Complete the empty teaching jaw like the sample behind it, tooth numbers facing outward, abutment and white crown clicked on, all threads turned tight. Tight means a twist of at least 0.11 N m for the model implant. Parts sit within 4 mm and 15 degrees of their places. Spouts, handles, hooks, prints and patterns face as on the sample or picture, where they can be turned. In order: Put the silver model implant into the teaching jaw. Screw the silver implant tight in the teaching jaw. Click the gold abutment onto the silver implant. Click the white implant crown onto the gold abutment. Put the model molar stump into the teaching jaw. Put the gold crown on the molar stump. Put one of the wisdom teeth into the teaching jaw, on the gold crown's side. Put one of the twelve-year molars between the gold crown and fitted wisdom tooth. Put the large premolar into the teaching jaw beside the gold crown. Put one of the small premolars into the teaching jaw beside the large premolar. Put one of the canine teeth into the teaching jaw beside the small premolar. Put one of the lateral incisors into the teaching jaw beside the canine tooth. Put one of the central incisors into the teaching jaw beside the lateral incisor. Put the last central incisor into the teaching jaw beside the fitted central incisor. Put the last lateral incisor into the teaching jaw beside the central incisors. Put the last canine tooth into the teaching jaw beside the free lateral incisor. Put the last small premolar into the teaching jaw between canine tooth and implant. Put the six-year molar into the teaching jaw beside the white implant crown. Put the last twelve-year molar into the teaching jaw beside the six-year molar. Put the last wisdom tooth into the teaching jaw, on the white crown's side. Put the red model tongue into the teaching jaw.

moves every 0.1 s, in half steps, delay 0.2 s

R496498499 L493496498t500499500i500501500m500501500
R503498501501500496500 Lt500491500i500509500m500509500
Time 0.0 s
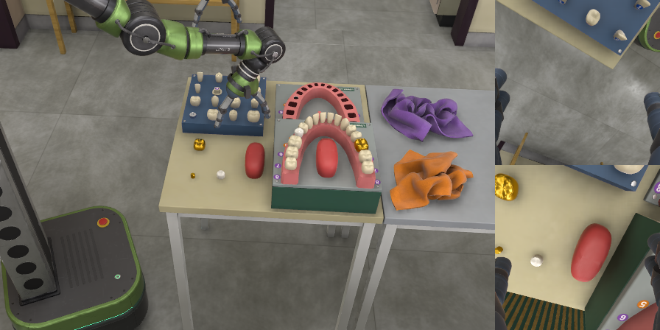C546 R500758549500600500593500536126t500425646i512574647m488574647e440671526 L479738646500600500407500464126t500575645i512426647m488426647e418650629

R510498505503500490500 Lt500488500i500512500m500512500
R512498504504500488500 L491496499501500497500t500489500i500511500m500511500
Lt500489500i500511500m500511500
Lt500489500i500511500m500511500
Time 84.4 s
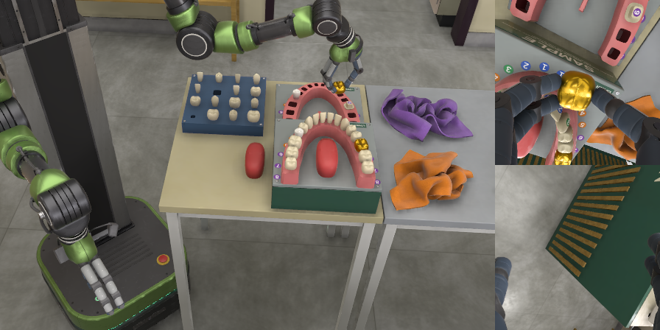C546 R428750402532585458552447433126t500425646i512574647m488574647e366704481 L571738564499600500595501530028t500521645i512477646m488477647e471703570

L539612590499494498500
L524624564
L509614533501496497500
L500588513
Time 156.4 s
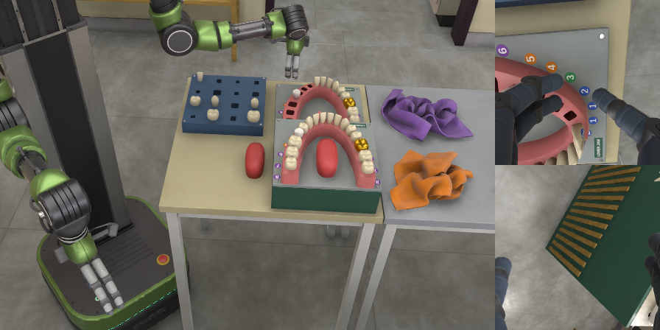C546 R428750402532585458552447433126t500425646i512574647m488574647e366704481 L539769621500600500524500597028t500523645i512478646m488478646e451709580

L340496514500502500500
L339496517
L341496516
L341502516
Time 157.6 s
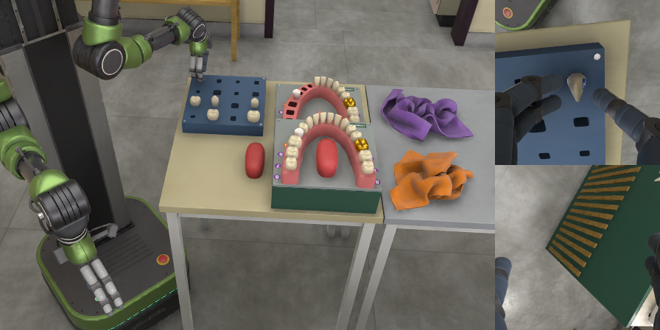C546 R428751401532585458552447433126t500425646i512574647m488574647e367704481 L466776628500600500526500597029t500524646i512478646m488477646e410703545

hold
hold
L500502500t500495500i500505500m500504500
L501504502
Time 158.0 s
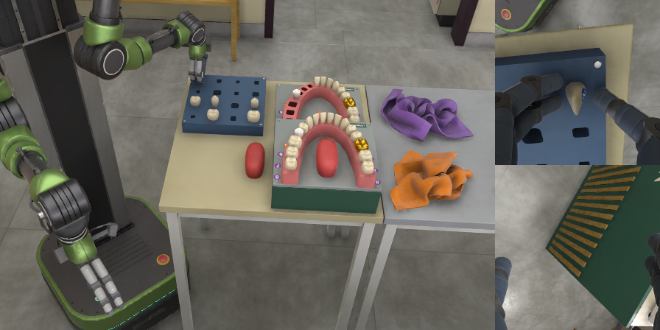C546 R428750401532585458552447433126t500425646i512574647m488574647e366704481 L465779628500600500526500597029t500524646i512478646m488477646e410703545

Lt500495500m500504500
Lt500495500i500505500m500504500
Lt500495500i500505500m500504500
Lt500495500m500504500
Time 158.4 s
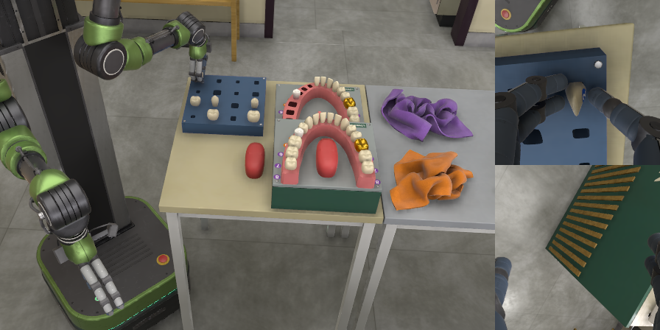C546 R428750401532585458552447433126t500425646i512574647m488574647e367704481 L465779628500600500526500597020t500519646i512482646m488481646e410703545

Lt500495500i500505500m500504500
Lt500497500i500502500m500504500
Lt500500499i500500499m500504501
Lt500497499i500502499m500501500
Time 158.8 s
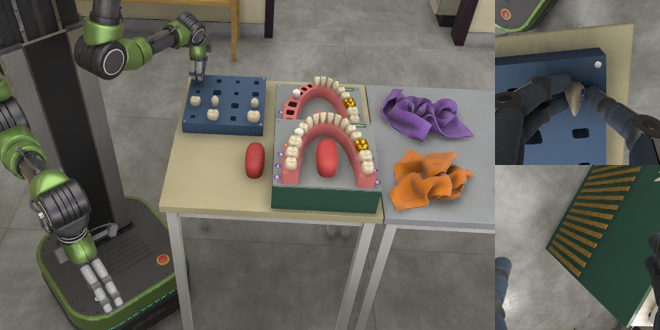C546 R428750401532585458552447433126t500425646i512574647m488574647e367704481 L465779628500600500526500597011t500514646i512486647m488485646e410703545

L498498501t500493497i500505498m500503498
L498494501t500489496i500508498m500505497
L499482503
L499468503t500491497
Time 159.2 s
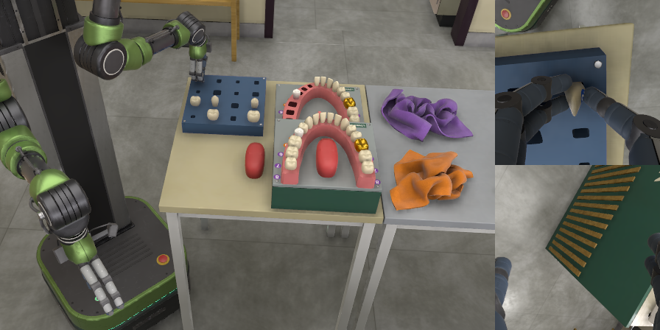C546 R428750401532585458552447433126t500425646i512574647m488574647e366704481 L465779628500600500526500597010t500513645i512486646m488486646e410703545

L498444501m500506498
L506424500i500508497
L545422495500492500500
L590436491498482501500t500491496
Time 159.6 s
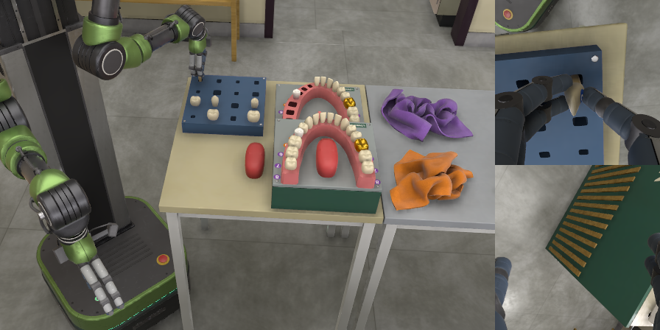C546 R428750401532585458552447433126t500425646i512574647m488574647e366704481 L465772628500600500526500597009t500512645i512487647m488486646e409702544

L626458486500474500500
L645476484500472500500t500490496i500509497m500507497
L652488482499472498500m500508497
L654492481497472499500t500489495i500510496
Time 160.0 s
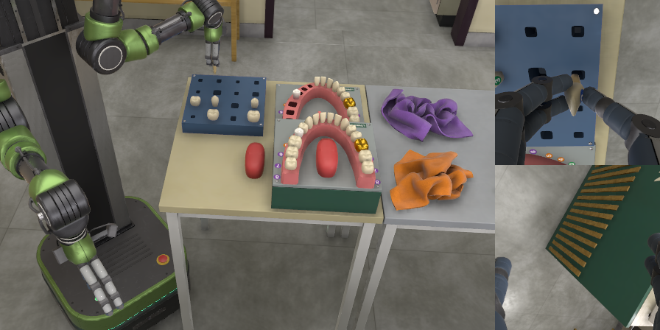C546 R427750401532585458552447433126t500425646i512574647m488574647e366704481 L481762626500600500515500599008t500512645i512487647m488486646e408705555

L654494481497472499500m500508497
L652492480500472500500
L652492480500472500500
L650492481499472498500
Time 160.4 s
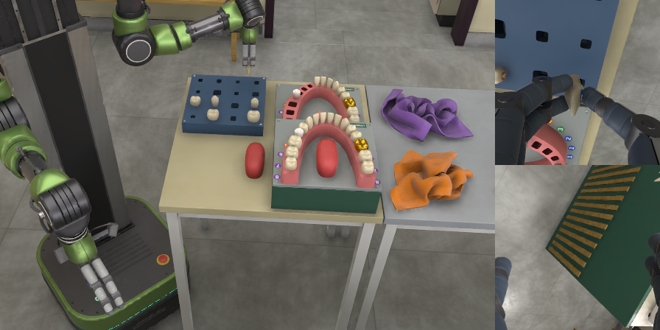C546 R428750401532585458552447433126t500425646i512574647m488574647e367704481 L509760623500600500498500600008t500512645i512487647m488487646e426711572

L650494483499472498500
L648496481499472498500
L638502483500474500500
L619510485500478500500
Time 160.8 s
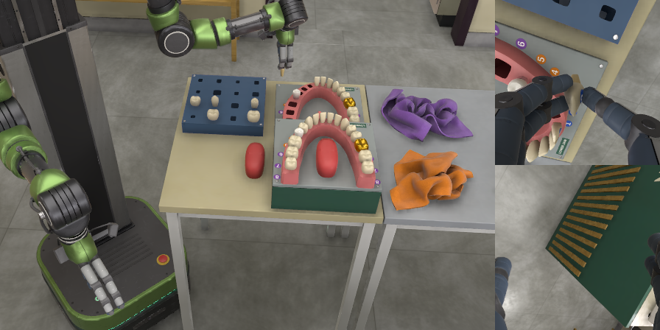C546 R428750401532585458552447433126t500425646i512574647m488574647e366704481 L536760619500600500480500598008t500512645i512487647m488487646e452709580

L577524491499484498500
L537536496
L506530498
hold
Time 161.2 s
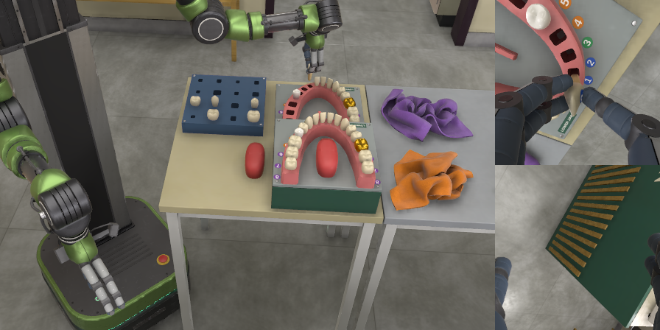C546 R428750402532585458552447433126t500425646i512574647m488574647e366704481 L556763617500600501468499595008t500512645i512487647m488487646e476700584

hold
hold
hold
L499512503498498501500
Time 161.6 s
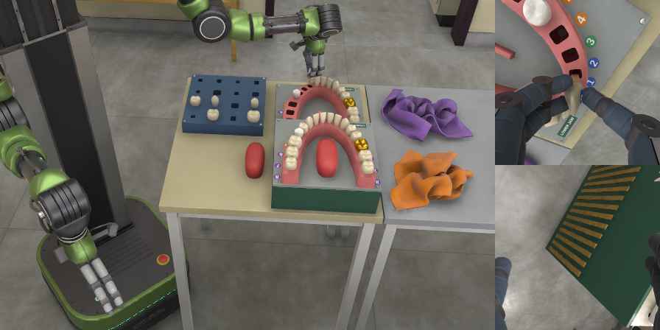C546 R428750402532585458552447433126t500425646i512574647m488574647e366704481 L556766617500600500467500594008t500512645i512487647m488487646e477699584

L499524504496498499500
L497532503
L496534501
L496536501
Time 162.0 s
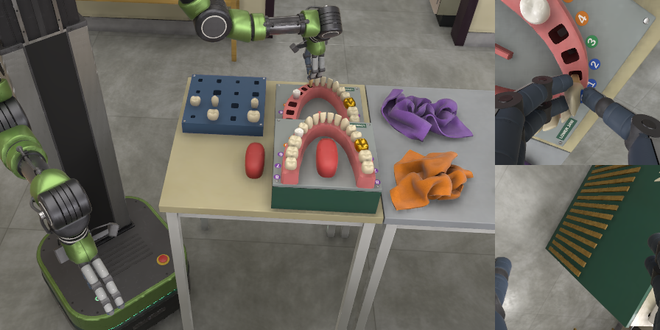C546 R428750401532585458552447433126t500425646i512574647m488574647e366704481 L557769617500600499466501594008t500512645i512487647m488487646e478699584

L498536501
L498536501
L498534501
L498524501
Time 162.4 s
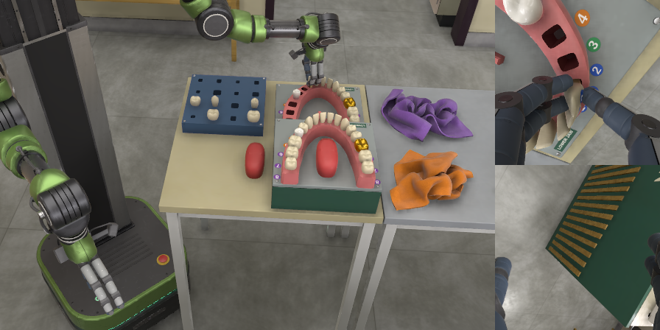C546 R428750401532585458552447433126t500425646i512574647m488574647e366704481 L556775617500600498466502594008t500512645i512487646m488487646e480698585

Lt500490497m500509497
Lt500489496m500508498
hold
hold
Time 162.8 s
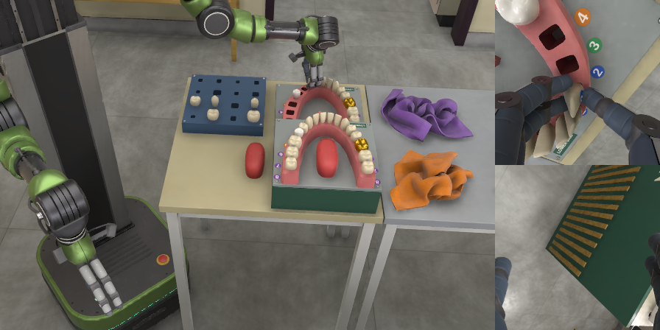C546 R427751401532585458552447433126t500425646i512574647m488574647e366704481 L556777617501600499467502594008t500511644i512487646m488487646e481697585

L498508501t500494498i500505499m500504499
L498500501t500500501i500501500m500501500
L498498501t500502500i500499500m500499500
L498492501t500503500i500497500m500497500
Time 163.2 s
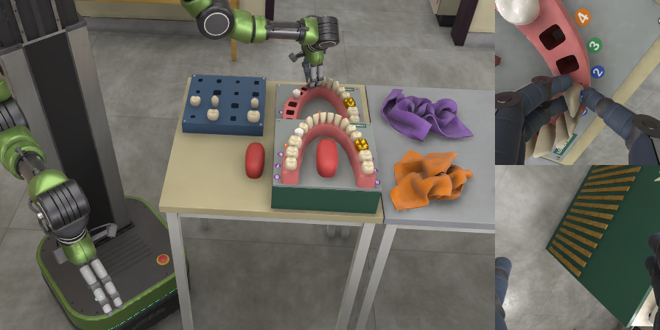C546 R427751401532585458552447433126t500425646i512574647m488574647e366704481 L556777617501600499467502594008t500512645i512487646m488486646e481697585

L496472501t500504500i500496500m500496500
L494450500500494500500t500509500i500491500m500491500
L470444493500470500500t500510500i500490500m500491500
L444452485500444500500t500508500i500493500m500494500
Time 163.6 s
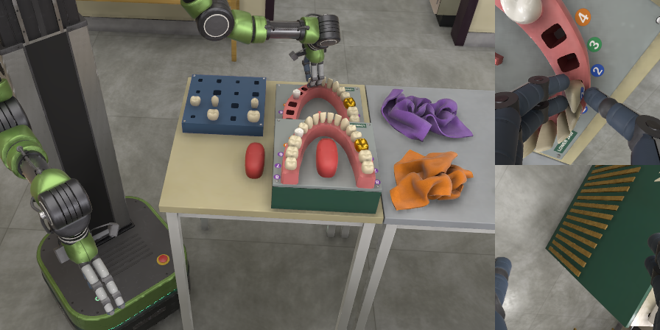C546 R428750402532585458552447433126t500425646i512574647m488574647e366704481 L556774617500600498466502594015t500516645i512483646m488483646e480698585

L419472479499422498500i500497500
L409484474499412492500
L407496475500412475500
L409500474500416458500t500501500
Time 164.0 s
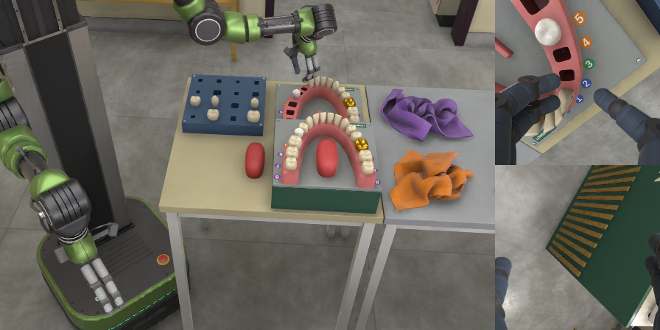C546 R428750401532585458552447433126t500425646i512574647m488574647e366704481 L547767614502600499436502577032t500525645i512476646m488476646e474701584

L407502475498418452500
L402502474493414454500
L400504473485410463500
L399506471480408471500
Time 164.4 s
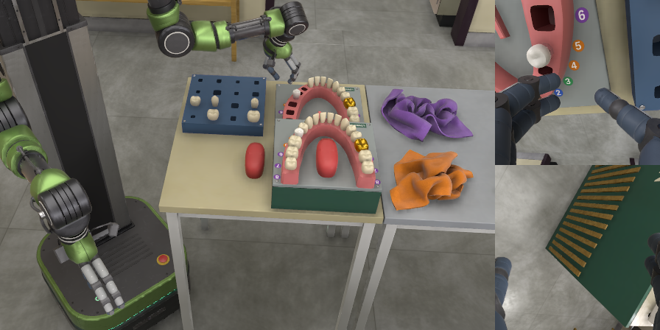C546 R428750402532585458552447433126t500425646i512574647m488574647e366704481 L531767610526596506409522535033t500526645i512476646m488476646e453709580

L400506473475408481500
L400506473473408488500
L400506473471406495500
L400506473469406502500
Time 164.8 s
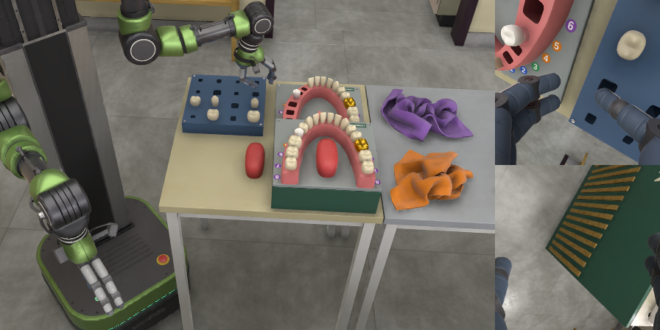C546 R428750401532585458552447433126t500425646i512574647m488574647e366704481 L514768605537592512411539478033t500526645i512476646m488476646e430711574

L402506472467406509500
L404508473467408515500
L409510476469410519500
L416512478470416523500
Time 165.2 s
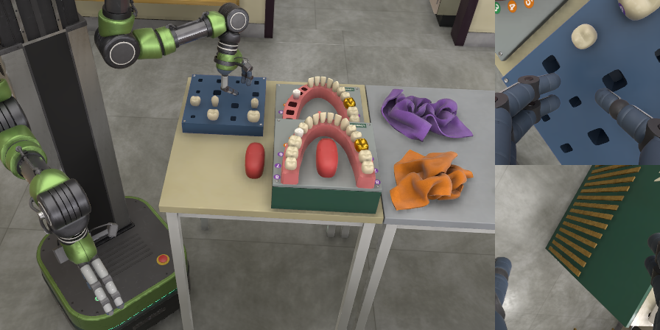C546 R428750401532585458552447433126t500425646i512574647m488574647e366704481 L496769600528595514439529426033t500526645i512476646m488476646e416709567

L428518482473424526500
L442524486477438525500
L466536493484460520500
L484542497489482512500
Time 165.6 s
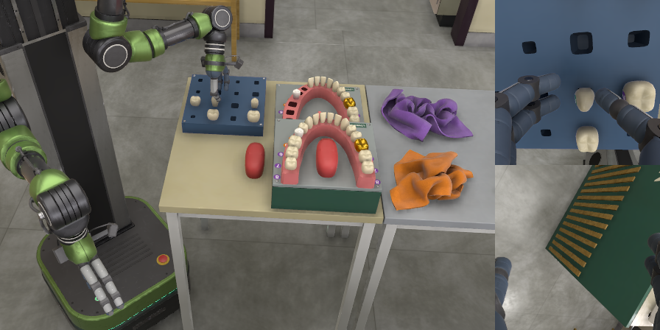C546 R428750401532585458552447433126t500425646i512574647m488574647e366704481 L482772595508599506481507402033t500526645i512476646m488476646e411707560

L496534501494494506500
hold
hold
hold
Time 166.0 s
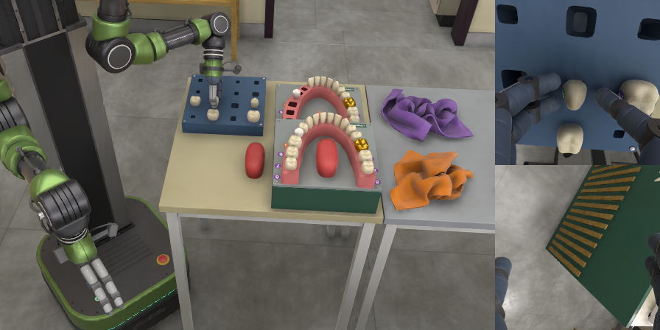C546 R428750401532585458552447433126t500425646i512574647m488574647e366704481 L479778595500600500493500400033t500526645i512476646m488476646e413707559

hold
L498502501t500496500i500505500m500504500
L497504503
Lt500496500
Lt500496500i500505500m500504500
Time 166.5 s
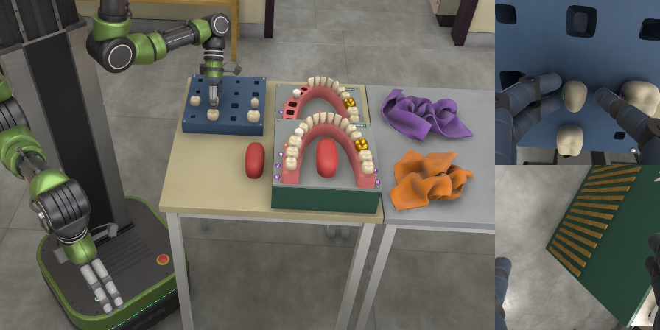C546 R428750401532585458552447433126t500425646i512574647m488574647e366704481 L478779595500600500493500400030t500524645i512477646m488478646e413707560

Lt500496500i500505500m500504500
Lt500496500i500505500
Lt500496500i500505500m500504500
Lt500501500i500501500m500504500
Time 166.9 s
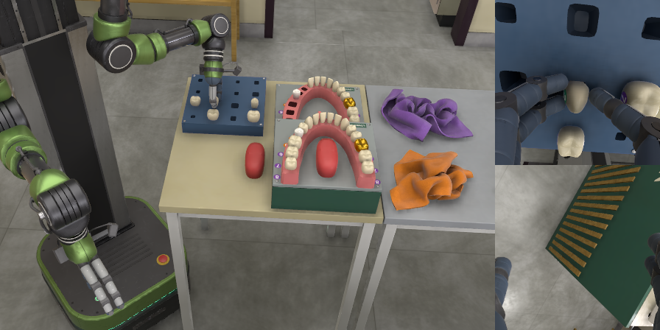C546 R428750401532585458552447433126t500425646i512574647m488574647e366704481 L478779595500600500493500400020t500519645i512483647m488482646e414707559

Lt500501500m500504500
Lt500499500i500502499m500499500
L500498500t500492498i500506498m500503499
L500494500t500488496i500510497m500507497
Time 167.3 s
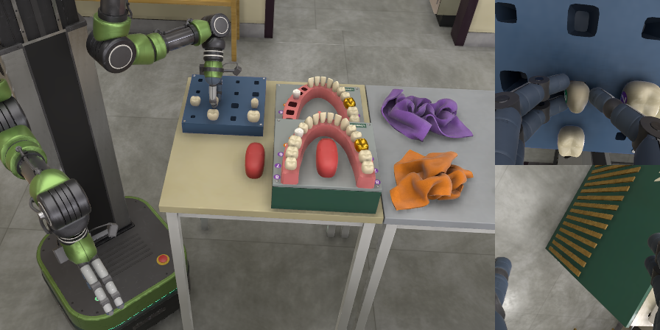C546 R428750401532585458552447433126t500425646i512574647m488574647e366704481 L478779595500600500493500400018t500519645i512484647m488485646e414707559

L498482501502500499500m500509497
L496468499503500497500t500490496i500510497
L497444499506494494500t500490496
L504422499507488489500t500489496i500510496
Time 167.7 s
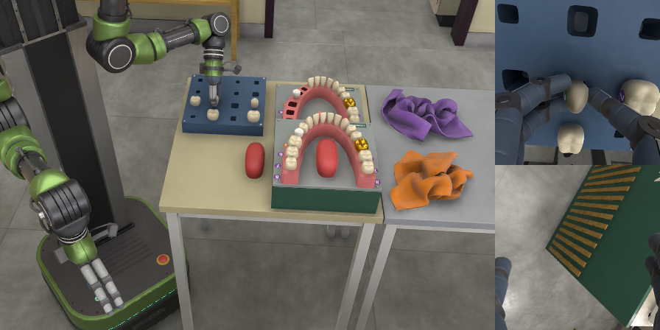C546 R428750401532585458552447433126t500425646i512574647m488574647e366704481 L478777595500600500493500400014t500517645i512485647m488485646e413707559

L532404506505476490500m500509497
L564400514502466493500
L603422528494460502500t500487495i500512496m500510496
L628452535491458510500t500486494i500513495m500511496
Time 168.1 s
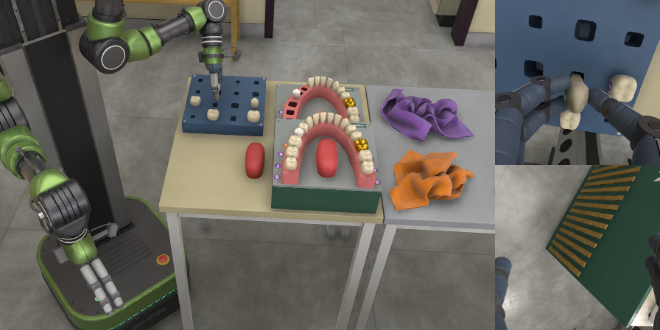C546 R428750401532585458552447433126t500425646i512574647m488574647e366704481 L480765595505600504500504400014t500516645i512486647m488486646e410706557

L644480539489458510500
L648496538494458506500
L648506536496456501500
L645508535499456498500
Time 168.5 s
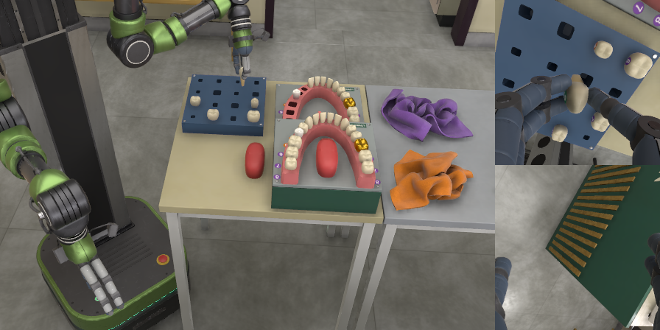C546 R428750401532585458552447433126t500425646i512574647m488574647e366704481 L504755601500600501528501404013t500516645i512486646m488486646e424710570

L643512534499456498500
L641516534501456497500
L634524533501458497500
L618532530501462497500
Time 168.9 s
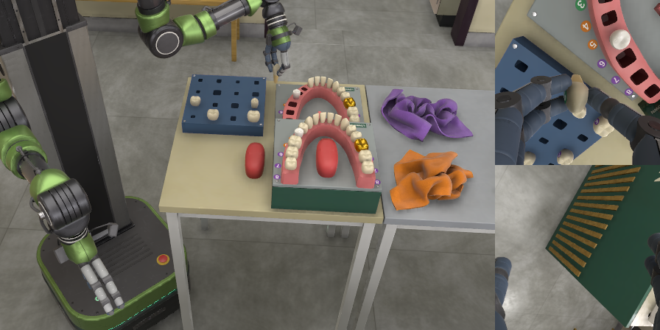C546 R428750401532585458552447433126t500425646i512574647m488574647e366704481 L530757607499600499553500415013t500516645i512486646m488486646e443710581

L584538522501472497500
L548540515501480497500
L519530506
hold
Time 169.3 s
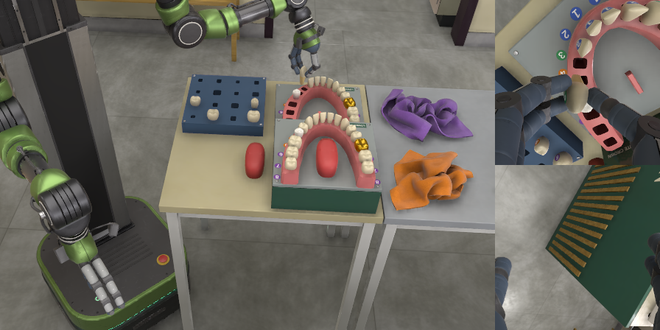C546 R428750402532585458552447433126t500425646i512574647m488574647e366704481 L550763611499600499570500428013t500516645i512486646m488486646e459706588

hold
hold
hold
hold
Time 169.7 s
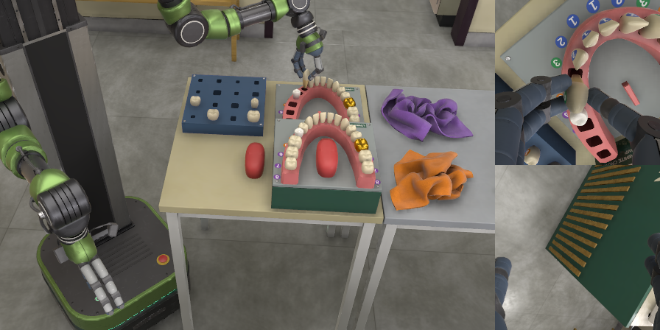C546 R428750401532585458552447433126t500425646i512574647m488574647e366704481 L552765612500600500572500430013t500516645i512486646m488486646e461706588

L496504501
L497508503500502500500
L495510504
L497510503499502498500
L496510501499502498500
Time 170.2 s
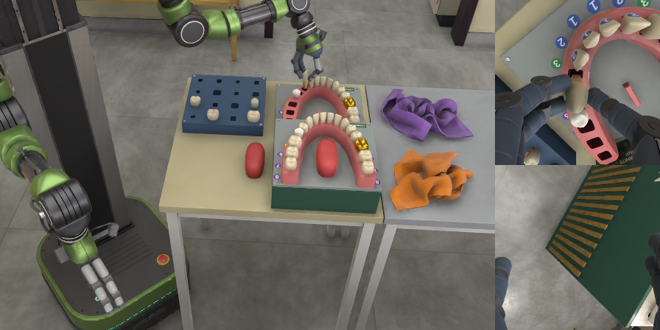C546 R428750402532585458552447433126t500425646i512574647m488574647e366704481 L552766612500600500572500430013t500516645i512486646m488486646e461706588

L496510501
hold
hold
hold
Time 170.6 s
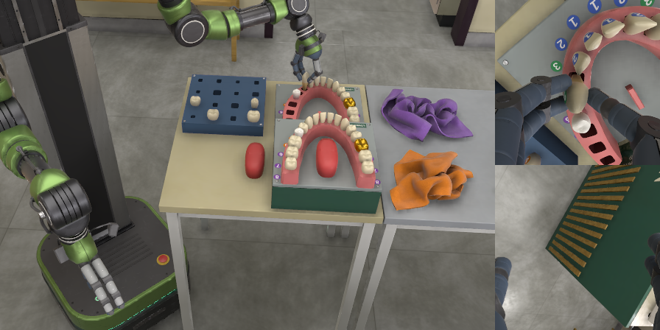C546 R428750402532585458552447433126t500425646i512574647m488574647e366704481 L552769612501600500571499429013t500516645i512486646m488486646e461706588

hold
hold
L497496499
L497496499500502500500
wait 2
L496500501
L496510501
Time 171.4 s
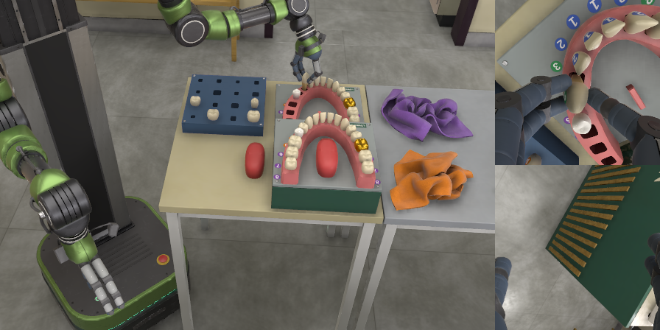C546 R428750402532585458552447433126t500425646i512574647m488574647e366704481 L552769612500600500570499429013t500516645i512486646m488486646e461706588

L496524501
L497532499
L497536499
L497536499
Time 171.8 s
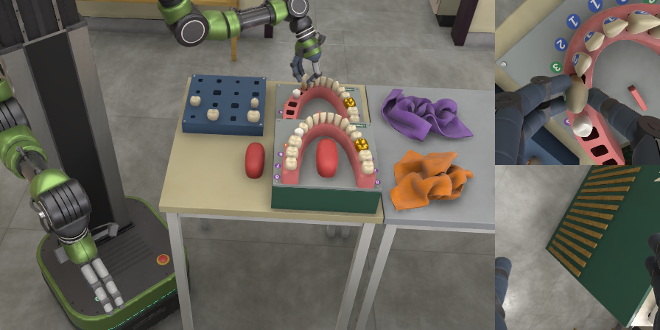C546 R428750402532585458552447433126t500425646i512574647m488574647e366704481 L551771612500600500570499429013t500516645i512486646m488486646e461706589

L496536499
L496526501
hold
hold
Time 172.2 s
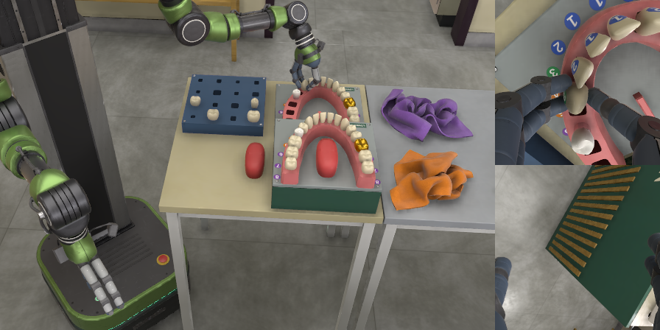C546 R428750401532585458552447433126t500425646i512574647m488574647e366704481 L552776612501600500570499429013t500516644i512486646m488486646e462705589

hold
L496508499t500490496i500510496m500508497
L496498499t500497499i500503499m500503499
L496496499t500501500i500499500m500499500
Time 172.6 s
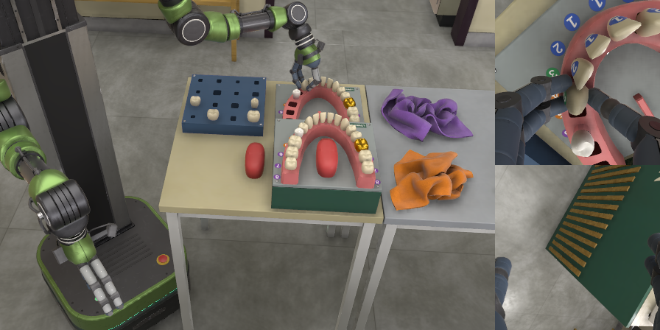C546 R427751401532585458552447433126t500425646i512574647m488574647e366704481 L552776612501600500570499429013t500516644i512486646m488486646e462705589

L496492499t500502500i500498500m500498500
L493474498500508500500t500503500i500497500m500497500
L485454494500518500500t500504500i500496500m500496500
L458438483500532500500t500507500i500491500m500491500
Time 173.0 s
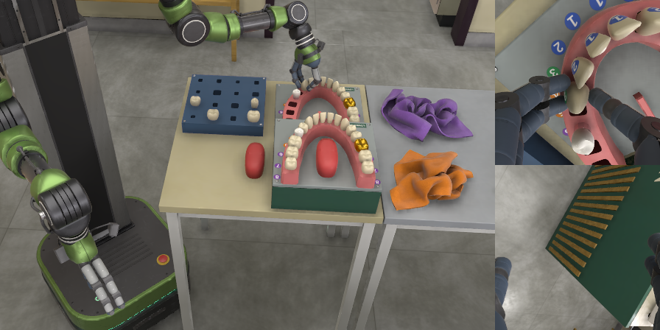C546 R428750402532585458552447433126t500425646i512574647m488574647e367704481 L551776612500600500570500428018t500519644i512484646m488484646e461705589

L428438468500546500500t500505501
L395460453500558500500t500504501m500494501
L385484448500560500500
L412500460499542503500
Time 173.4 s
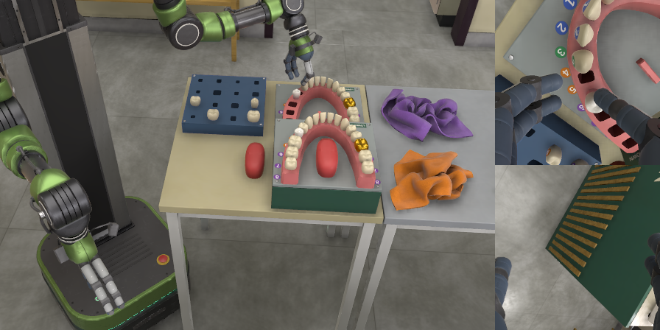C546 R428750402532585458552447433126t500425646i512574647m488574647e366704481 L543766608501600500553500415031t500525645i512477646m488477646e457707587

L447504476499526503500
L440512474501530502500
L411526461501544502500
L395538453500552500500
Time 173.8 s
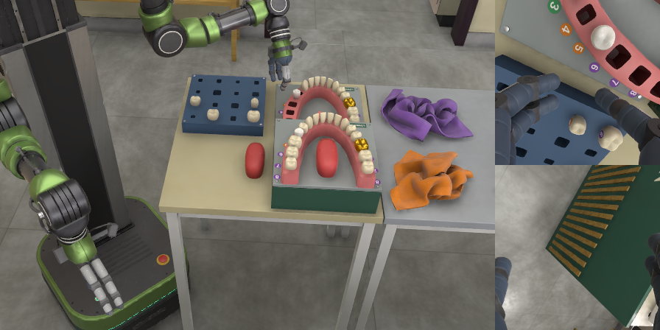C546 R428750401532585458552447433126t500425646i512574647m488574647e366704481 L529765602501600500530500405034t500526645i512475646m488475647e446710582

L402546455498550501500
L433548470498538501500
L463546485501524502500
L485532494501512502500
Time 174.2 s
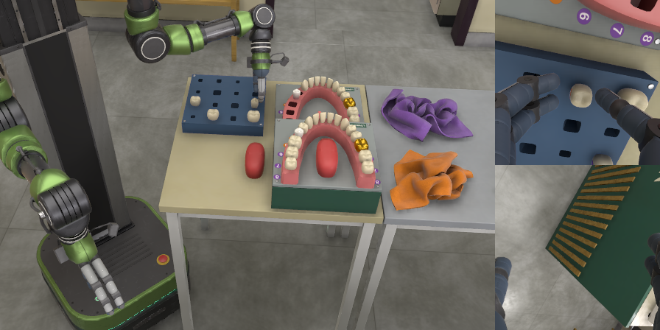C546 R428750401532585458552447433126t500425646i512574647m488574647e366704481 L513772594500600500501500400034t500526645i512475646m488475647e435711576

hold
hold
hold
L498498501
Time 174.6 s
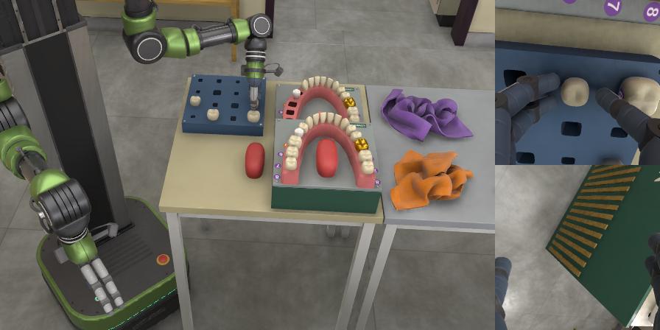C546 R428750401532585458552447433126t500425646i512574647m488574647e366704481 L510778592500600500493500400034t500526645i512475646m488475647e433711575

Lt500496500i500504500m500505500
L501502502t500495500
L501504502i500504500m500505500
L501504502t500495500i500504500m500506500
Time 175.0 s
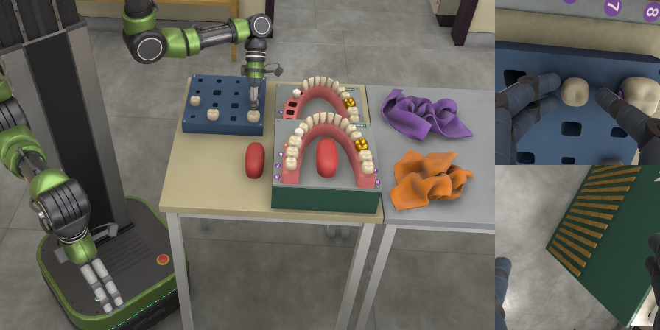C546 R428750401532585458552447433126t500425646i512574647m488574647e366704481 L510778592500600500493500400031t500524645i512476646m488477647e433711575

L501502502499500498500t500495500i500504500m500505500
L498500501t500495500i500504500m500506500
Lt500501500i500504500m500501499
Lt500499499i500501500m500502499
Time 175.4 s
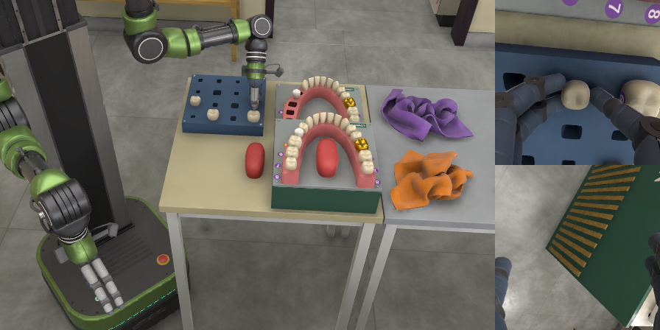C546 R428750401532585458552447433126t500425646i512574647m488574647e366704481 L510778593500600500493500400021t500519646i512481646m488482647e433711575

Lt500492497i500504498m500506497
Lt500485494i500508497m500510496
Lt500487495m500510497
L498496501
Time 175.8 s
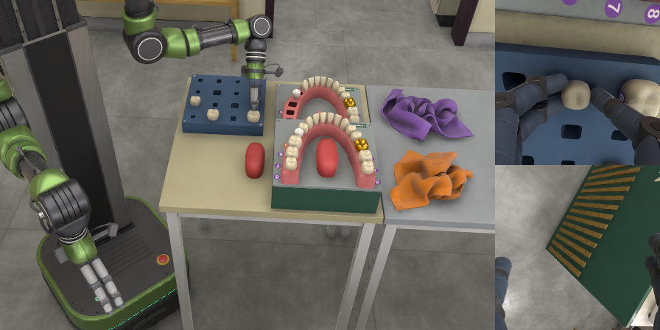C546 R428750401532585458552447433126t500425646i512574647m488574647e366704481 L510778593500600500493500400019t500518645i512482646m488483646e433711575

L498490501t500489496
L498478501m500510497
L501460502500498500500
L503428503500482500500
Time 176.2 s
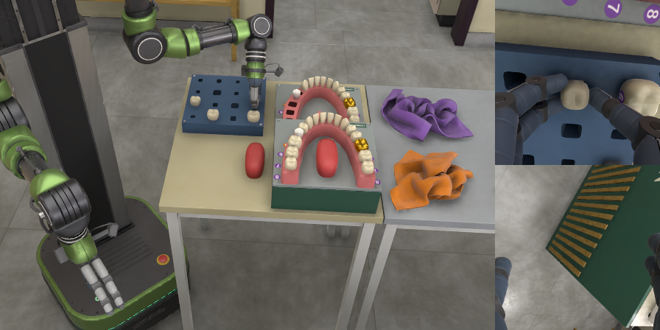C546 R428750401532585458552447433126t500425646i512574647m488574647e366704481 L510778593500600500493500400018t500517644i512482646m488483646e433711575

L515398507500462500500
L546384518500440500500
L583390533500424500500t500488496i500510497m500511496
L619422546498416501500t500486495i500511496m500513496
